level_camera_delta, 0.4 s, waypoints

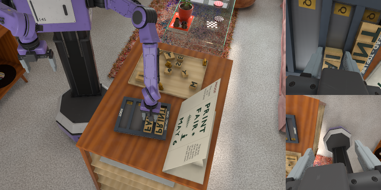R -400 744 707, 0 100 0, -100 0 -8, 94. L 49 1119 709, 0 100 0, 98 0 -19, 49. Base. Camera 1156, 1 79 61, 100 -1 0

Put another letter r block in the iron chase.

R499500500 L500475505500499500497 B500500500
